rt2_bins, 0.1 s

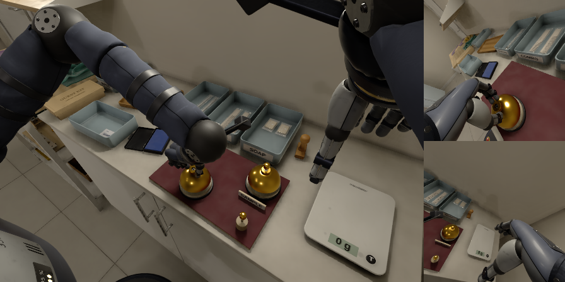R 501 -245 1205, 0 0 -100, 100 0 0, 96, tips 15 -12 123, 21 106 124, 4 106 125, -13 107 122, -28 104 102. L 458 28 950, 0 0 -100, -16 -99 0, 25, tips 15 -26 124, 24 -67 125, 6 -66 125, -10 -40 66, -21 -39 60. Camera 265 -272 1409, 46 52 -72, 71 -70 -5

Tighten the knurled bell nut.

0 128 128 128 128 128 128 0 128 128 128 128 128 128 128 128 128 128 128 128 128 128 128 128 128 128 128 128 128 246 128 129 128 128 126 128 128 126 128 128 128 128 128 128 128
